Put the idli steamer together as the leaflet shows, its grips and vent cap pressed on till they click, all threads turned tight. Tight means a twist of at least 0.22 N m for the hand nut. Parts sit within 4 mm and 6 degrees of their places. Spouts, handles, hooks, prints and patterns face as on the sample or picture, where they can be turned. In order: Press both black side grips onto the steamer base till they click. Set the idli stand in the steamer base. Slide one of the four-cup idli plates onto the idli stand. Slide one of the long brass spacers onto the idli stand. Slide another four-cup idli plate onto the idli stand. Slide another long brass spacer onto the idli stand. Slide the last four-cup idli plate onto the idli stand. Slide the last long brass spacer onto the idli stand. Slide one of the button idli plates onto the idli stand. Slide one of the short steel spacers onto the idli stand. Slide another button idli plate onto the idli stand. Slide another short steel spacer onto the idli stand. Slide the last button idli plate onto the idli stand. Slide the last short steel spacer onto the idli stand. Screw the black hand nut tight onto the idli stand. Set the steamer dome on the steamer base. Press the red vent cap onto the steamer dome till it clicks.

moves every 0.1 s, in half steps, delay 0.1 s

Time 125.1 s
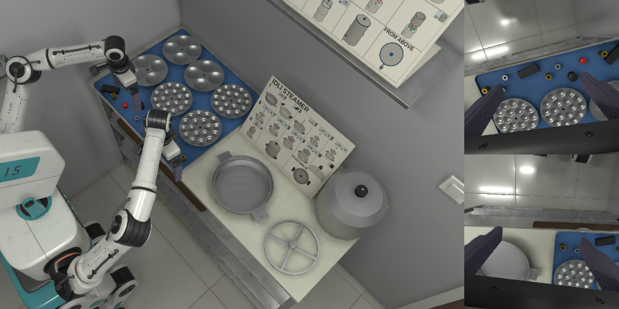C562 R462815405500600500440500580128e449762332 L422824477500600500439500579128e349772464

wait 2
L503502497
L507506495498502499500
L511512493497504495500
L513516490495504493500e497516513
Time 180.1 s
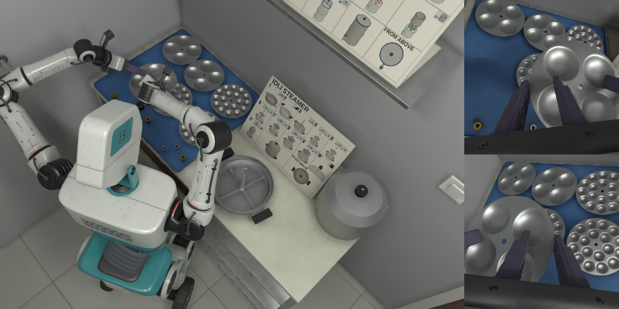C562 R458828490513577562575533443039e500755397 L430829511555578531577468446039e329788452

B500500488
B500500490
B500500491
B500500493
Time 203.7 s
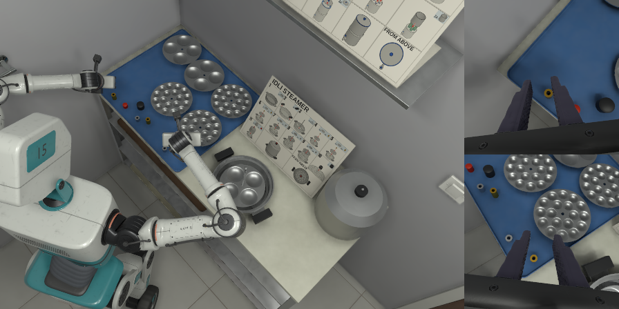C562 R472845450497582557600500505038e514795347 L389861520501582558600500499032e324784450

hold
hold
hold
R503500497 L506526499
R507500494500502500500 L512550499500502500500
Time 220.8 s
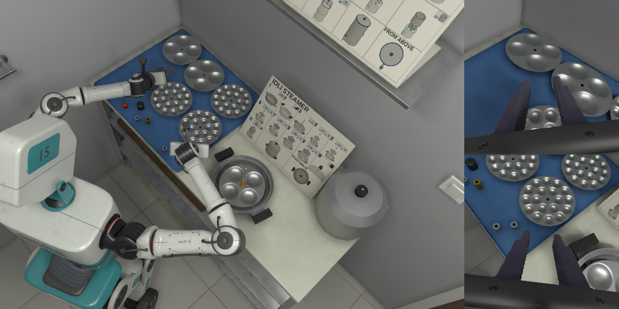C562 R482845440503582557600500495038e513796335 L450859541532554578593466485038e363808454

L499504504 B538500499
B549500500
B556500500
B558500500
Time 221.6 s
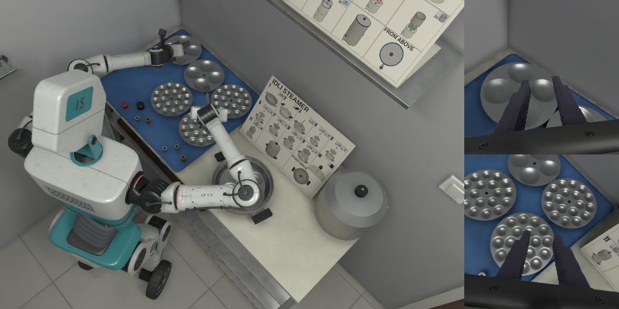C562 R499846479503582557600500494038e528797371 L467860580533554577593466484038e379808491

B512500500
B501500509
B498500525
R498498501 L496498501 B499500538
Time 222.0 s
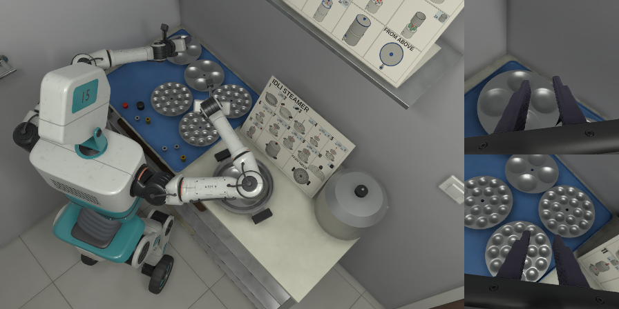C562 R497845486501582558600500498038e531797381 L462859586530554579593466487038e378808496

R497500505 B500500541
L499502502 B501500531
hold
R503500497 L505500497
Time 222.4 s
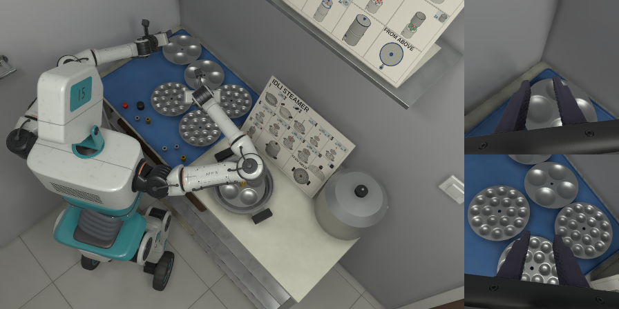C562 R488845495496582557600500507038e532796393 L444859592523554581594466496038e369808495

hold
hold
hold
hold
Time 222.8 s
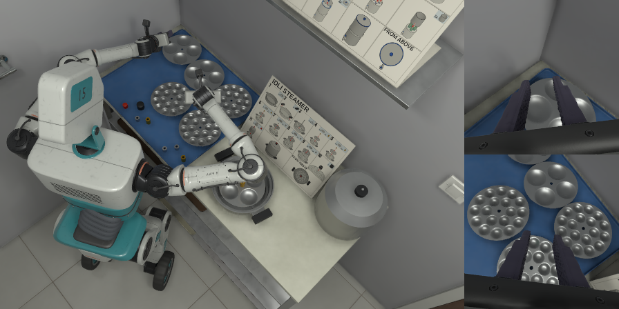C562 R489845495496582557600500506038e532796393 L446859591524554581594466495038e369808495

hold
R497506525503502503500 L500502500
R495514552505504505500 L498506502
R492522575508504507500 L498510502500502500500
R493524590510506508500 L498512502
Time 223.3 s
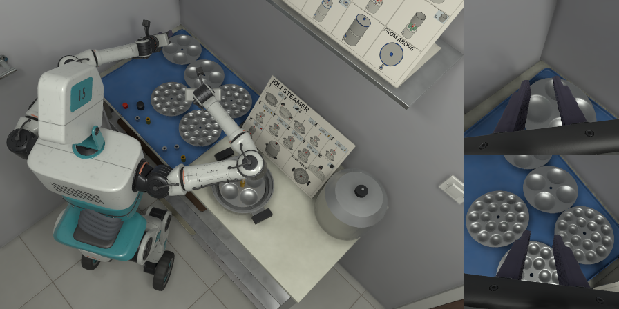C562 R489847500496581559600502505038e531795397 L445860592524554581594466495038e369808495

R493524596510506510500e482486567 L498512502500502500500
R492524600513506512500e480490568 L500512502
R492526600513506512500 L498512502
R491526598512506510500 L498512502500502500500
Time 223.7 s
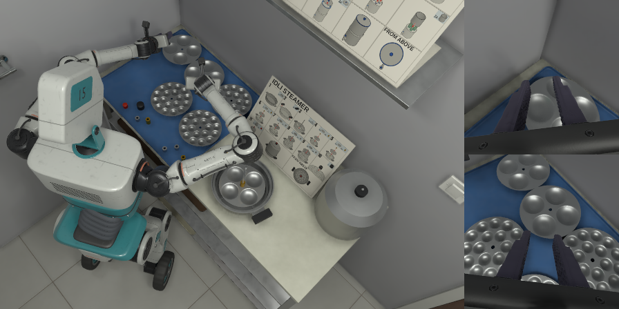C562 R487853524492575566599510500038e526793416 L445863592525554581594466494038e369810495

R493524600512506510500 L498510502
R492524600513508512500e469516570 L498510502500502500500
R493524600513508512500e466520569 L500510502
R493522600512506510500e464528569 L498512502
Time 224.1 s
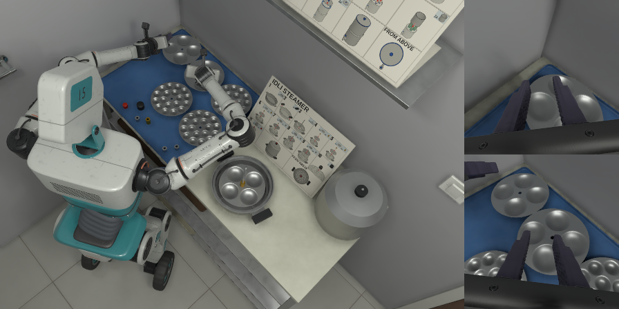C562 R485859546490569572598518496038e520797432 L445865593526554580594466493038e368811495

R493522600512506510500e460534568 L498510502500502500500
R493524600512508510500 L498512502
R493524600512508510500 L498512502
R493522598512506510500 L500512502500502500500
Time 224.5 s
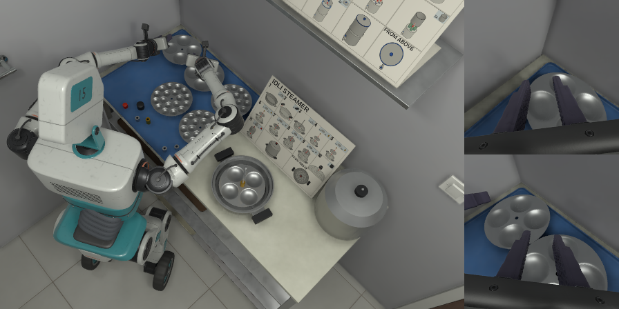C562 R483864568489562577596526493038e510806447 L444868593527554580594466492038e368813496

R494520592512506510500 L500510502
R496518583510506508500 L497508503
R497514562508506507500 L498506502
R499510541 L500506500500502500500
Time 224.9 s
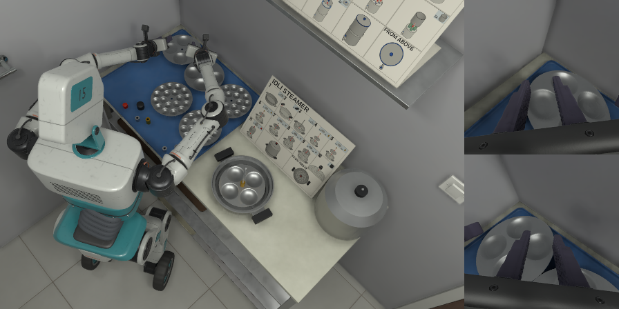C562 R482869585488556582594532492038e500817456 L444869594527554580594466491038e368814496

R503504522504502501500
L498500500
hold
R500498500
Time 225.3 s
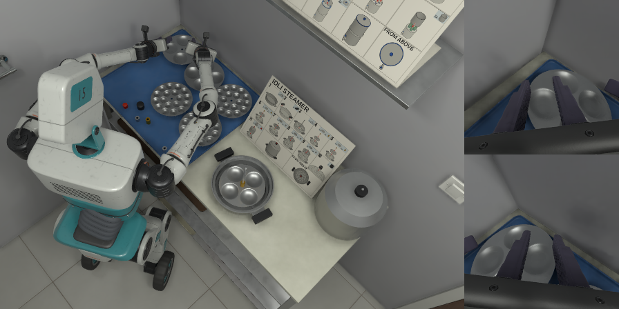C562 R482870590488554583594534491038e494822460 L444870594528554580593466490038e368814496

R500502500 L500504500
R504518501 L497518505
R509536502 L495536507
R506544501 L497544505
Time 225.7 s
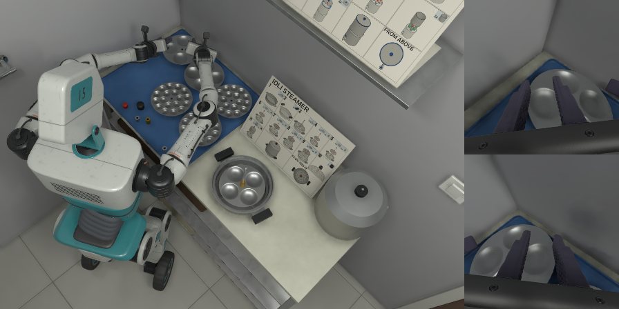C562 R482871590488554583594534491038e493823460 L444872594528554579593466490038e368815496

R502540500 L500542502
R498530500 L502528500
R494520501 L504518499
R490508502 L508508500
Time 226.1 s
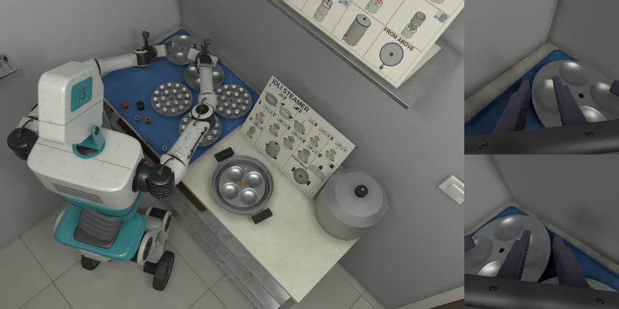C562 R482881591488554583594534491038e491829461 L444881595528554580593466490038e370822495

R490502500 L512504497
R486500501 L516500497
R480500502 L520498496
L519498494
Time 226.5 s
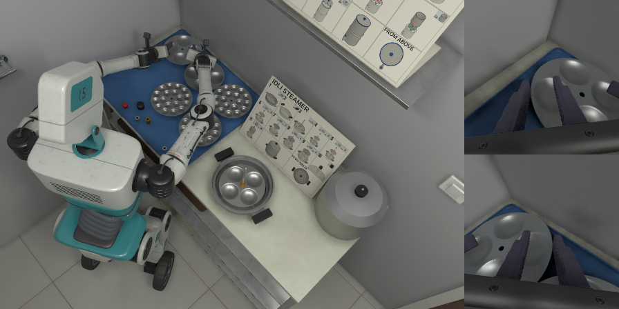C562 R482881591490554583594533490039e490829461 L445881595526554580594467491038e373823494

hold
hold
hold
R480470500 L517472492
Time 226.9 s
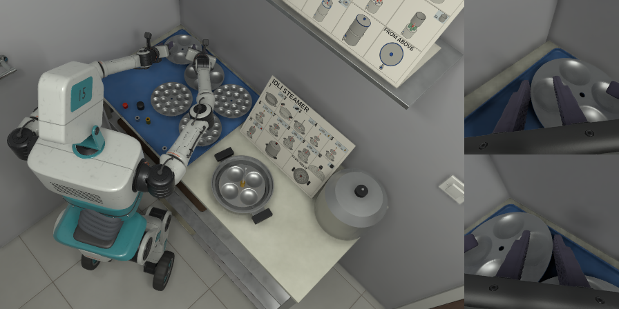C562 R482881591490554583594533490039e490829461 L445881595526554580594467492038e373823494

R481442498 L518444490499502496500
R487422488501492504500 L526422478499498496500
R493416479501486504500 L533414462499496496500
R496416462501484504500 L532416442500494498500e500424492
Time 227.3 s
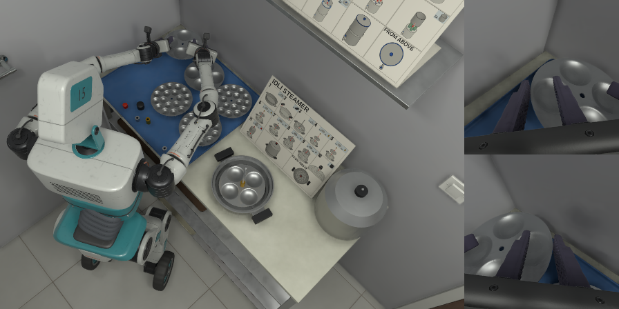C562 R483869590489554583594533492039e494822460 L446869593523554581594467495039e372817495

R488422445499482504500 L526424423499490496500e498424490
R482432430499484504500 L519434410499490496500e489428488
R475442424501484504500 L512442405499492496500
R470448419500484502500 L507446402499494496500
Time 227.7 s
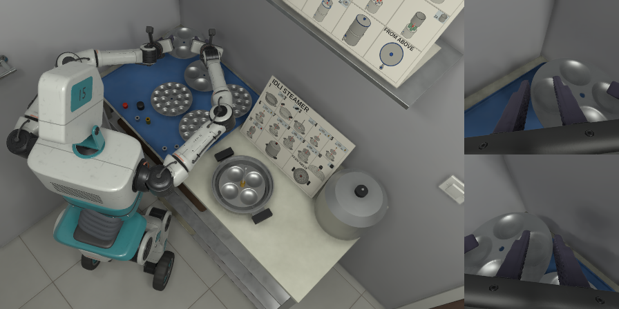C562 R485853577481554582594533500039e508812450 L448854578516554583594467503039e370801493

R467452415499486504500e549462436 L505450401500496498500
R462456412499486504500 L500456400500496498500
R461458408499486504500 L498458398499496496500
R459462409499488504500 L495460397499496496500e491448477
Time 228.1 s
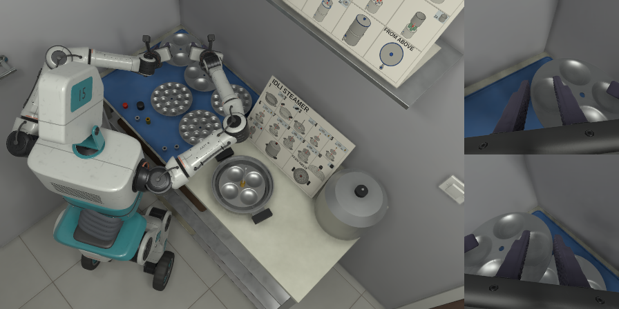C562 R482843559476554581594532507039e520803435 L445844557510554584594467509039e367788489

R457464407499488504500 L494462397499496496500e496450474
R456466405499488504500 L492464397499496496500e496456472
R456468405497488505500 L492466399499498496500e498460472
R456468405499488504500 L492468399500498498500
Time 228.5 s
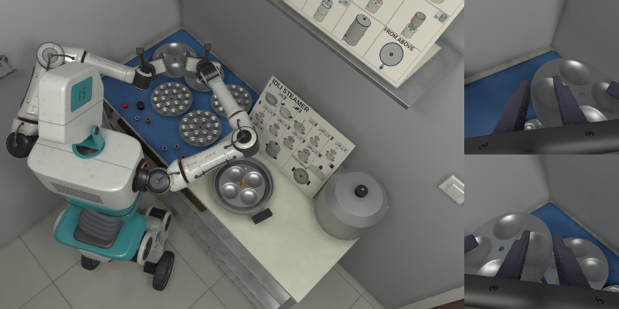C562 R478836539472554579594533511039e528800419 L441836535506554584593467514039e365778484

R456468403499488504500 L490468400500498498500
R457472407499490504500 L491470404499498496500
R459476417499490504500 L491474414501498496500
R463484436497490505500 L496480437501500496500
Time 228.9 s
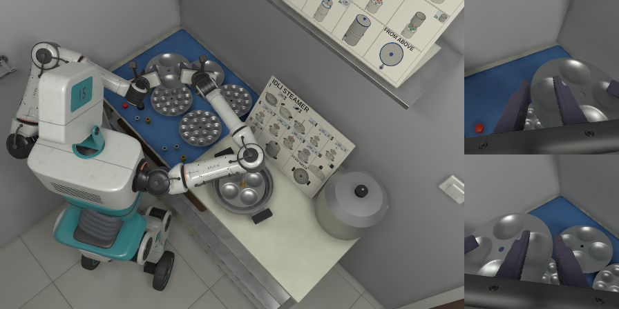C562 R472829518468554578593533515039e533802402 L435829512502554584593467518039e366769477

R470490457 L501486459
R474496477 L508492480499502496500
R479498488 L511496493
hold
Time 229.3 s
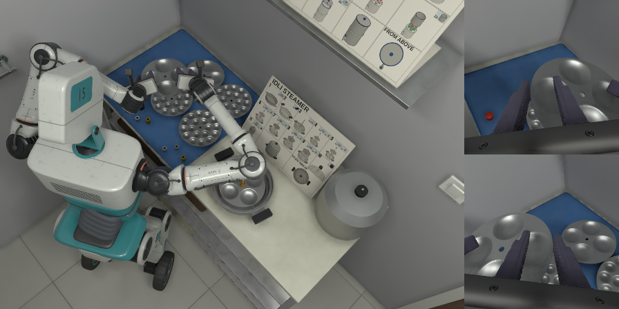C562 R471827513467554577593533516039e533803399 L434828506501554584593468520039e367768475

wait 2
B500500499
B500500498
B500500497
B500500496
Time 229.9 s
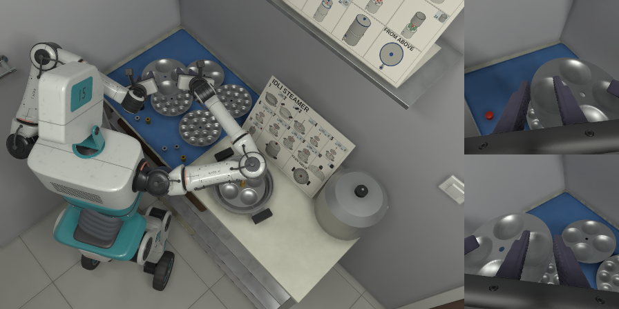C562 R471827513467554577593533516039e533803398 L434828506501555584593468519039e367768475

B500500494
B500500493
B500500492
B500500491
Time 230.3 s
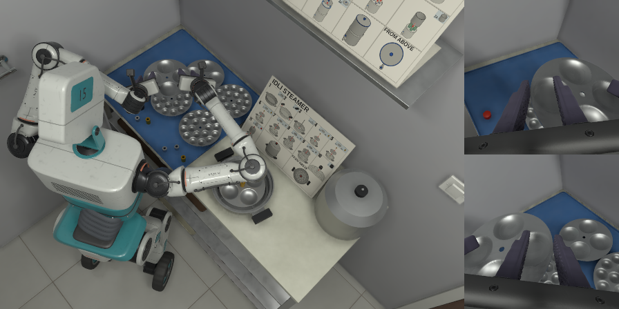C562 R473827511469554578593533515039e533803396 L436828506503555584593468518039e368768476

B500500490
B500500489
B500500488
B500500487
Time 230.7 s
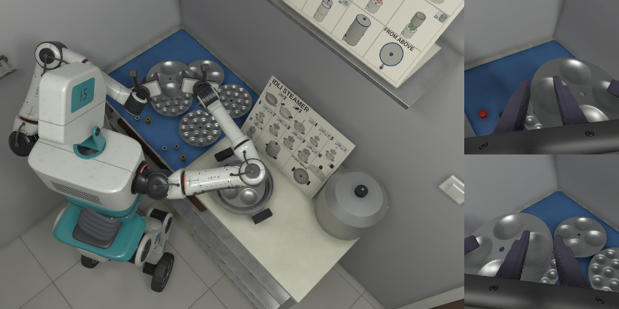C562 R476827509471554579594533512039e533803392 L439828504505555584594468515039e371768476

B500500486
B500500485
B500500485
B500500485
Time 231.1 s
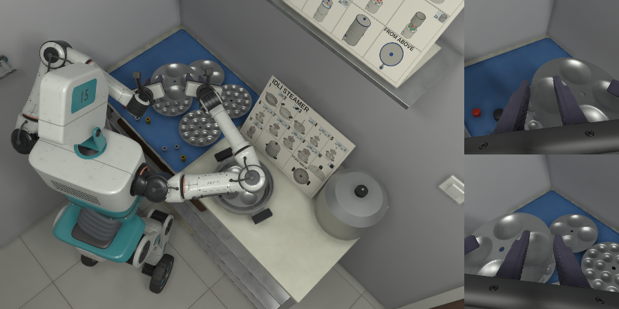C562 R481827505475554580594533508039e533803386 L444828502509555583594468511039e374768477

B500500484
B500500483
B500500483
B500500483
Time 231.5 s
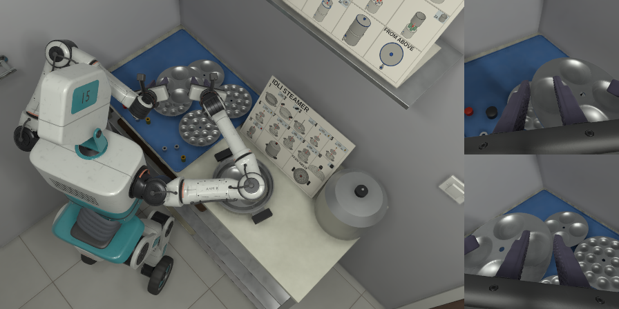C562 R487827500479554581594533502039e532803377 L450828499513555583595468506039e379768479

B500500482
B500500482
B500500483
B500500483
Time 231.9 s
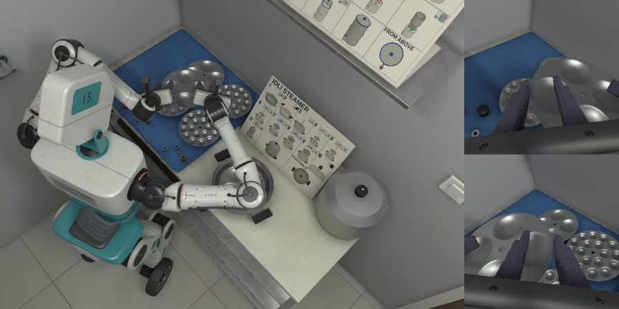C562 R493827495484554582594533497039e531803370 L456828496518555582595468501039e384768479

B500500483
B500500483
B500500484
B500500484
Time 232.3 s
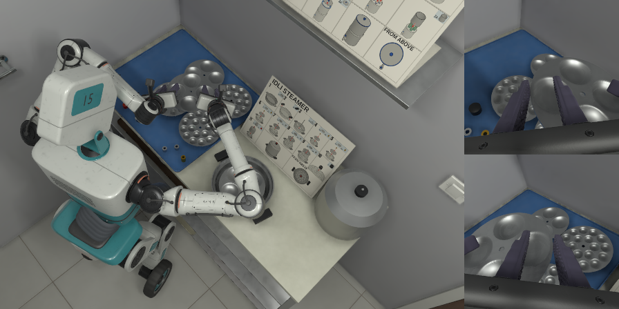C562 R498827490488554583594533492039e530803363 L461828493522555581595468496039e388768480

B500500485
B500500486
B500500486
B500500487
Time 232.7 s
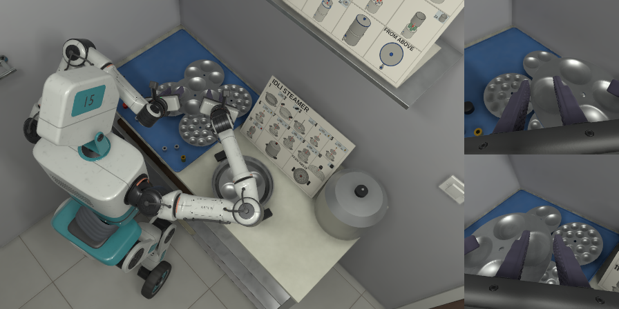C562 R502827486491554584594533488039e528803358 L465828490525555580594468492039e391768480

B500500488
B500500489
B500500490
B500500491
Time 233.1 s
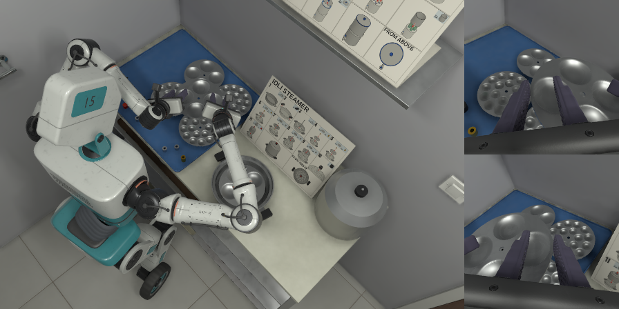C562 R506827481495554584593533484039e527803352 L469828487529555579594468488039e395768480

B500500492
B500500494
B500500495
B500500496
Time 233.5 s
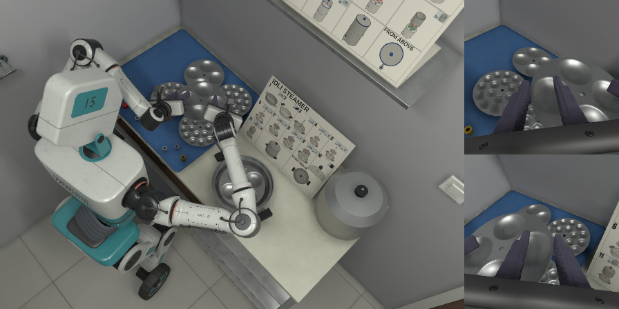C562 R507827479497554584593533483039e526803350 L471828486530555578594468486039e397768480

B500500497
hold
B500500499
B500500498
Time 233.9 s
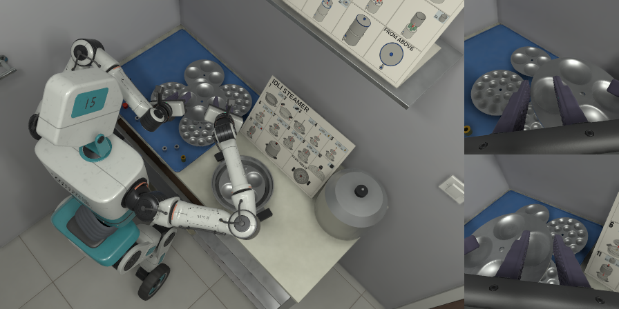C562 R508827478497554584593533482039e525803349 L472828485531555578594468485039e398768480

B500500496
B500500493
B500500491
B500500490
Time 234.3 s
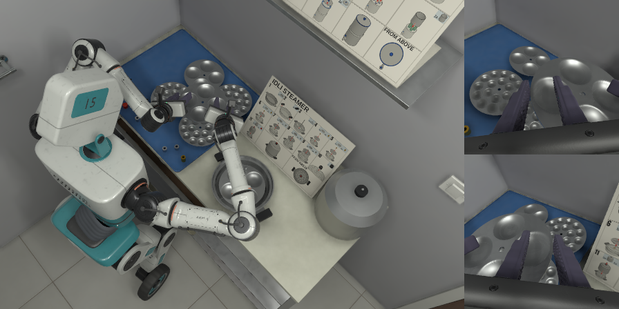C562 R509827476499554584592533480039e525803346 L473828484532555577593468483039e399768480

B500500488
B500500486
B500500485
B500500484
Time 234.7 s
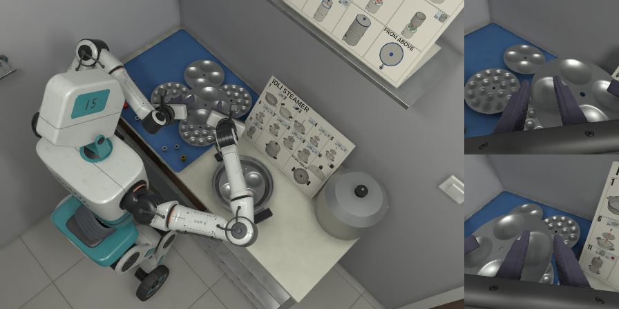C562 R512827472501554584592533477039e523803343 L476828481535555576593468480039e402768480

B500500484
B500500484
B500500484
B500500484
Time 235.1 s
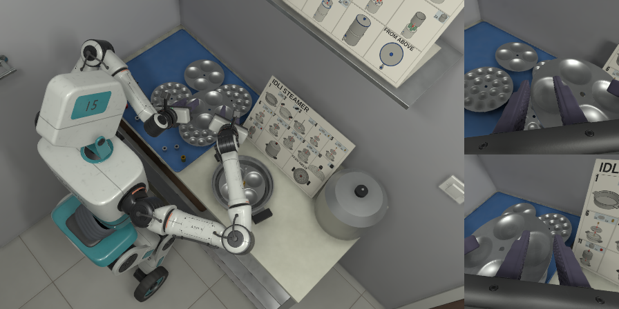C562 R516827466506554584590533472039e520803335 L481828477539555574591468475039e407768480

B500500484
B500500486
B500500488
B500500489
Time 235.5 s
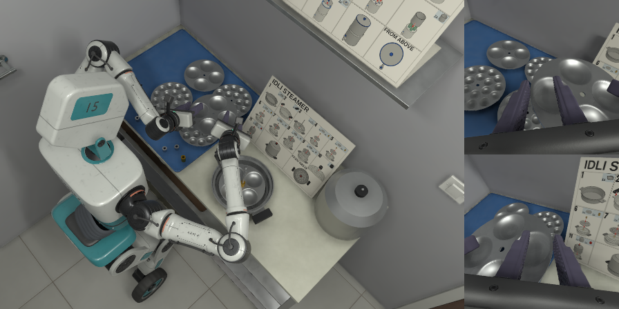C562 R519827461510554583589533468039e517803330 L484828473542555572590468471039e410768479

B500500491
B500500493
B500500495
hold
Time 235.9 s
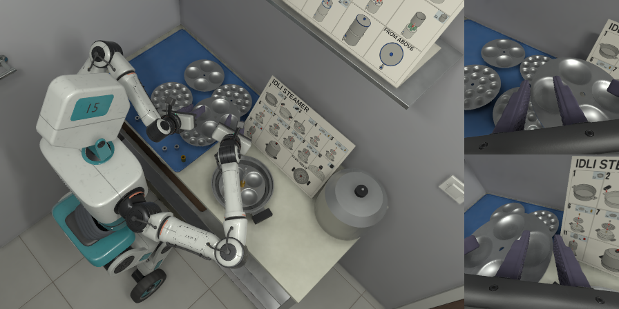C562 R521827457512554583588533466039e515803327 L486828471544555571590468469039e412768479

B500500499
B500500498
B500500495
B500500493
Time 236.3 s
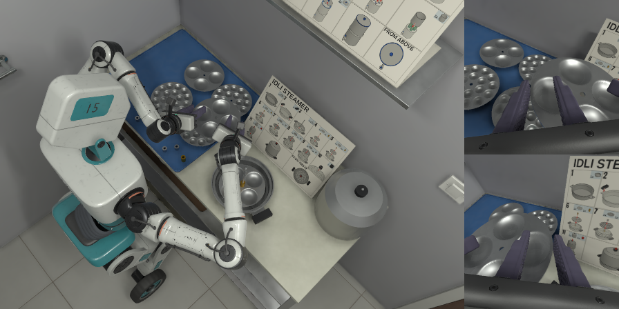C562 R521827456513554583588533465039e515803326 L487828470545555571589468468039e413768479

B500500490
B500500488
B500500487
B500500486
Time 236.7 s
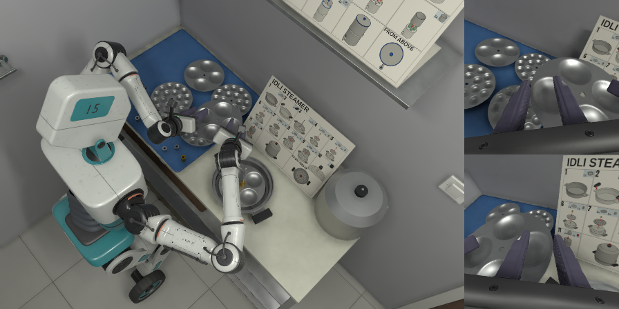C562 R523827453515554583587533463039e513803323 L489828467547555570588468466039e415768478

B500500485
B500500484
B500500483
B500500483
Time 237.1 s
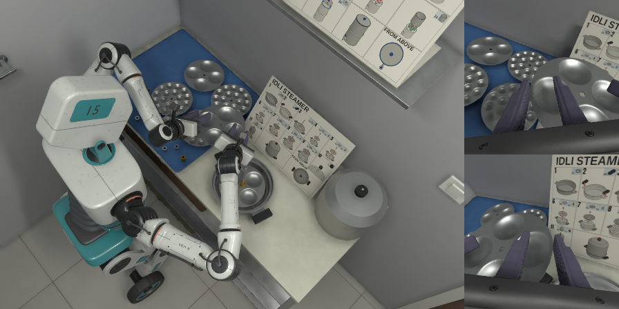C562 R526827447519554582585533459039e509803318 L492828463550555567587468462039e419768477

B500500484
B500500485
B500500486
B500500487
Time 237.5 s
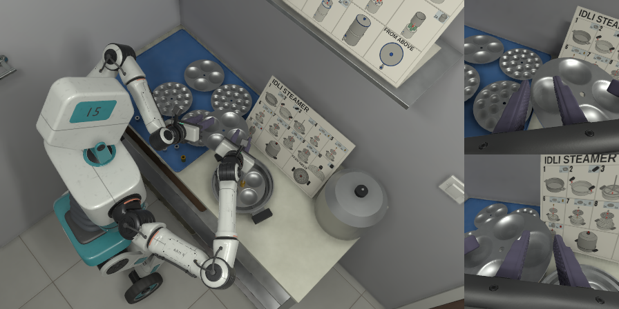C562 R528827440523554581583533454039e505803312 L496828458553555565585468457039e423768476

B500500488
B500500490
B500500493
B500500495
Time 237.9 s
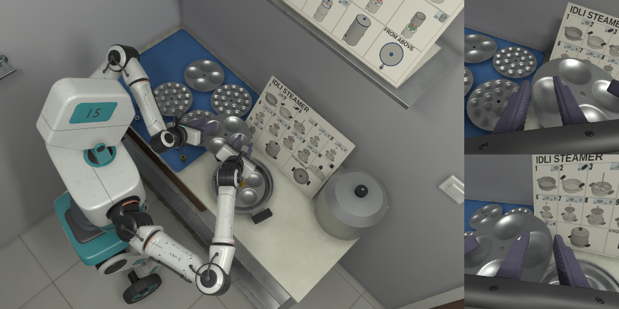C562 R530827435526554580581533451039e502803308 L498828454556555563583468454039e426768475

hold
B500500499
B500500498
B500500495
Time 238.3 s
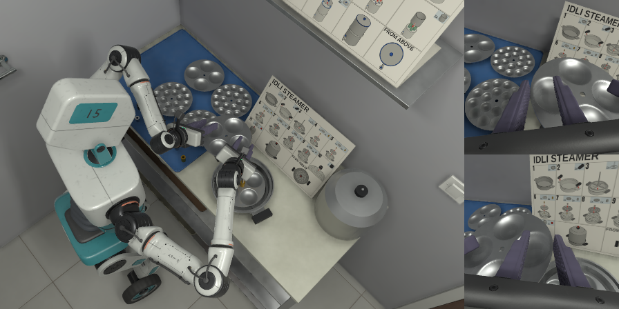C562 R530827434527554580580533451039e501803307 L498828453556555562583468453039e427768475

B500500493
B500500491
B500500489
B500500487
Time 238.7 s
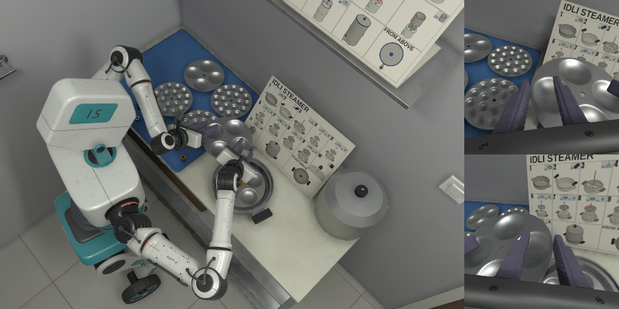C562 R531827431528554579579533449039e500803305 L500828451557555561582468452039e429768474

B500500486
B500500485
B500500484
B500500484
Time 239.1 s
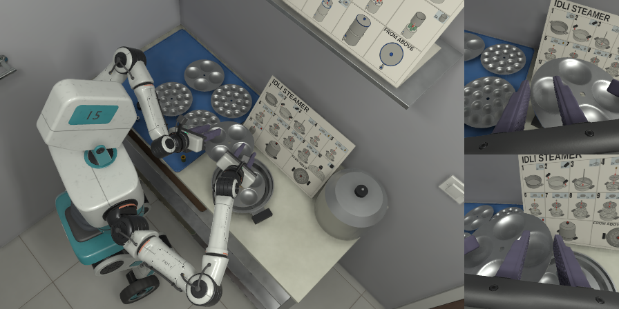C562 R532827425532554578577533445039e494803299 L502828446560555558579468448039e433768472

B500500484
B500500484
B500500484
B500500485
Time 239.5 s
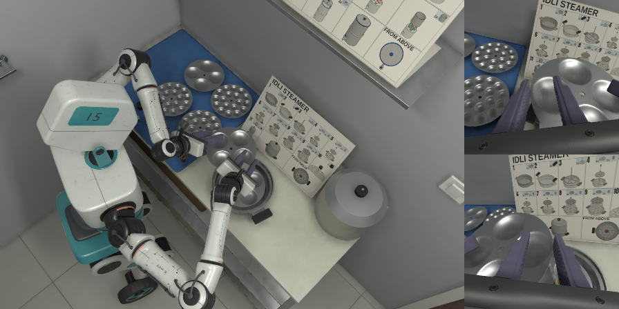C562 R534827419536554576574533442039e491803296 L504828442563555555577468444039e436768471

B500500487
B500500489
B500500490
B500500492
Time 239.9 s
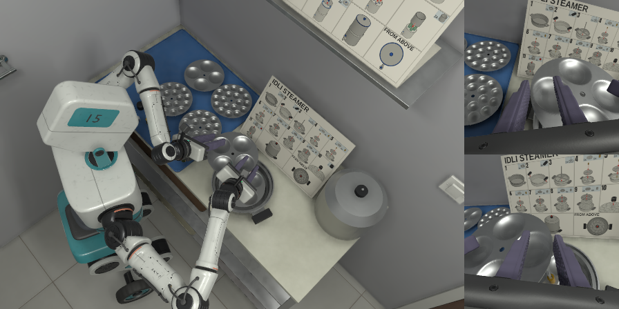C562 R535827412539554574572533439039e486803291 L506828437565555553574468441039e440768469

B500500495
B500500497
hold
B500500498
